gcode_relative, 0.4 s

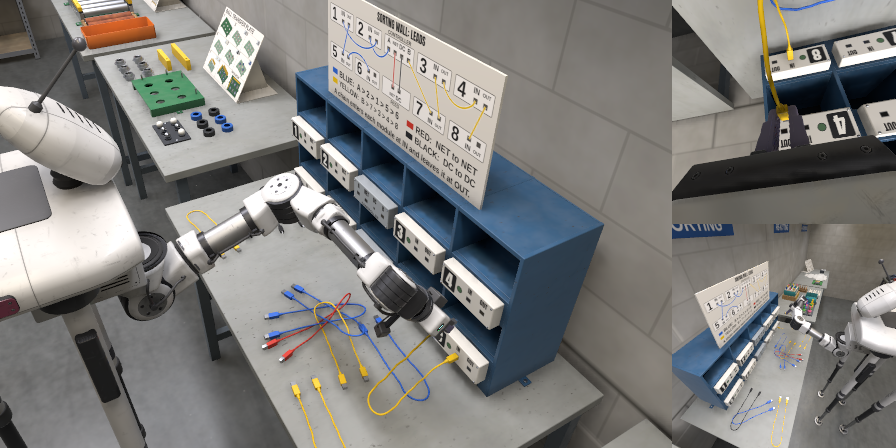R 754 -377 269, 64 1 -77, -3 100 -1, 14. Base. Camera 153 -964 1173, 39 68 -62, 87 -50 0

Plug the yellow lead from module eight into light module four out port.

G91 G1 X34.1 Y-8.4 Z4.4 A-0.1 B-0.2 C-1.5 S0.0
